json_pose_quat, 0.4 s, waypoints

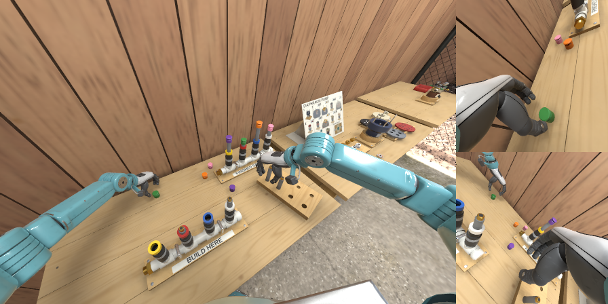R 443 -217 253, 0 0 -100, 88 48 0, 36, tips 15 21 124, 22 72 125, 4 72 125. L 602 275 66, 1 -1 -100, -94 33 -1, 52, tips 15 -13 124, 21 -81 126, 4 -80 125. Base. Camera 122 -14 702, 72 -13 -68, -17 -98 0
{"right": {"position": [0.443, -0.217, 0.253], "rotation": [0.000, -0.510, -0.860, 0.001], "gripper": 0.036, "thumb": [0.015, 0.021, 0.124], "index": [0.022, 0.072, 0.125], "middle": [0.004, 0.072, 0.125]}, "left": {"position": [0.602, 0.275, 0.066], "rotation": [0.000, -0.578, 0.816, -0.006], "gripper": 0.052, "thumb": [0.015, -0.013, 0.124], "index": [0.021, -0.081, 0.126], "middle": [0.004, -0.080, 0.125]}, "base": [0.000, 0.000, 0.000]}

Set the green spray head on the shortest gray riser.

{"right": {"position": [0.450, -0.237, 0.254], "rotation": [0.000, -0.512, -0.859, 0.001], "thumb": [0.015, 0.020, 0.124]}, "left": {"position": [0.603, 0.274, 0.066], "gripper": 0.053, "index": [0.021, -0.081, 0.125]}}
